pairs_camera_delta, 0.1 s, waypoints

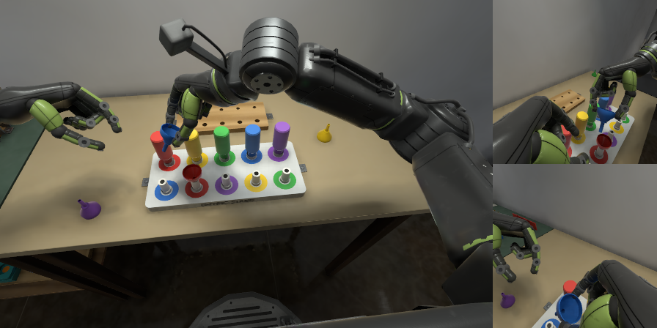R -129 -60 421, -51 71 49, -43 -71 56, 22, tips 15 20 124, 15 70 125, 7 45 63, -10 42 57, -22 42 51. L -240 -50 405, 68 61 40, -43 78 -46, 13, tips 15 -26 124, 15 -67 125, 6 -43 74, -10 -40 66, -21 -39 60. Base. Camera 486, 0 -60 -80

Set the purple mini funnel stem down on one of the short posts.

R: position x=-25 y=+16 z=+2 rotation rx=+6.4 ry=+4.5 rz=-10.2 grip=-15 thumb thumb_x=+1 thumb_y=+9 thumb_z=-2 index index_x=+1 index_y=-9 index_z=-2 middle middle_x=+0 middle_y=+0 middle_z=+1 ring ring_x=+0 ring_y=+0 ring_z=+0 little little_x=+1 little_y=-1 little_z=+1 | L: position x=-30 y=+17 z=-1 rotation rx=+6.5 ry=-2.0 rz=+11.4 grip=-1 thumb thumb_x=+0 thumb_y=+0 thumb_z=+0 index index_x=+0 index_y=+0 index_z=+0 middle middle_x=+0 middle_y=+0 middle_z=-2 ring ring_x=+0 ring_y=+0 ring_z=+0 little little_x=+0 little_y=+0 little_z=+0 | base forward=+0 left=+0 turn_left=+0.0
